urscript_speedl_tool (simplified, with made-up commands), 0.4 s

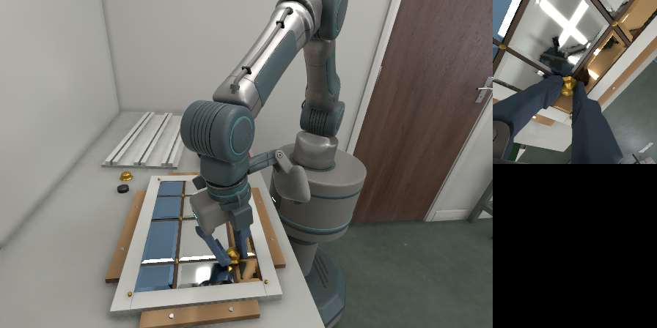R 15 370 344, 17 98 10, 85 -20 49, 22. Base. Camera 405, 4 48 88, 100 -8 0

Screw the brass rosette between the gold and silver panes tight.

speedl(in_tool([-0.021, -0.009, -0.002, 0.01, -0.41, 2.09]), a=5)
rq_move(254)
set_base([0.000, 0.000, 0.000])
